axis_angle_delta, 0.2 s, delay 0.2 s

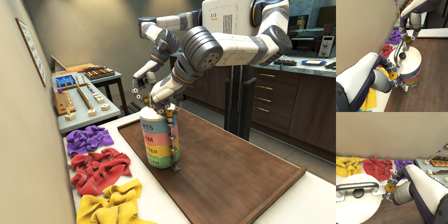R 666 14 251, 18 21 -96, 75 -66 0, 20, tips 15 29 124, 23 65 126, 6 63 125, -10 42 56, -22 42 51. L 695 180 253, -23 -15 -96, -54 84 0, 20, tips 16 -30 124, 24 -64 125, 6 -65 125, -10 -42 56, -22 -41 51. Base. Camera 1019 556 488, -58 -69 -43, -73 68 -10

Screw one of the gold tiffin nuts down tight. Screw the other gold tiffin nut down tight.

right position: 0.1 0.1 0.1; rotation: 0.00 0.01 1.00 27.9; gripper: 2.9; thumb: 0.0 -0.4 0.0; index: 0.0 0.4 0.0; middle: 0.0 0.4 0.0; ring: 0.0 0.0 0.0; little: 0.0 0.0 0.0
left position: -0.2 0.1 0.1; rotation: 0.01 0.00 1.00 32.9; gripper: 2.6; thumb: 0.0 0.3 0.0; index: 0.0 -0.2 0.0; middle: 0.0 -0.2 0.0; ring: 0.0 0.1 0.0; little: 0.0 0.0 0.0
base: 0.0 0.0 0.0
